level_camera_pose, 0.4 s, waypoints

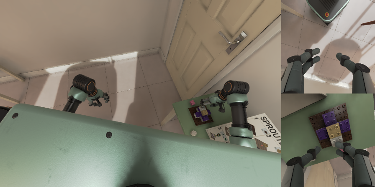R 440 684 244, 0 100 0, -100 0 6, 38, tips 0 -29 145, 12 25 144, -12 28 146. L -253 664 257, 0 100 0, -86 0 -52, 42, tips 0 30 146, 12 -29 147, -12 -28 146. Base. Camera 1502, 0 90 43, 100 0 0
R610671311500600500400500506038t500500500i500500500m500500500 L437666314500600500414500448042t500500500i500500500m500500500 B500500500

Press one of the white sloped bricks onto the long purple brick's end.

R611672311500600500400500506041i500505504m500499500 L437666315t500499500
